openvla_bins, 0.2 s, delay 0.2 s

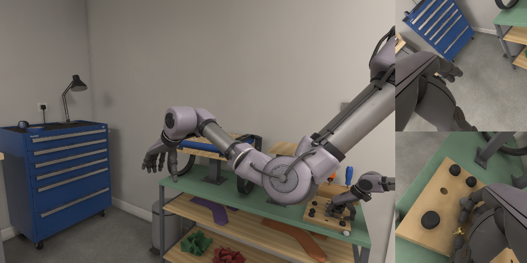R 650 397 975, 8 99 13, -75 -2 66, 11, tips 16 28 108, 22 64 110, 5 44 74, -11 40 66, -27 38 59. L -108 143 728, -2 99 17, 63 15 -76, 96, tips 15 12 123, 26 -105 124, 5 -106 125, -16 -106 122, -40 -102 103. Base. Camera 1263, 2 -99 -17

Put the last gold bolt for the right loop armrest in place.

128 128 128 128 128 128 4 128 129 128 128 125 128 128 128 128 128 128 128 128 128 128 128 128 128 128 128 128 255 128 128 128 128 128 128 128 128 128 128 128 128 128 128 128 128 128 128
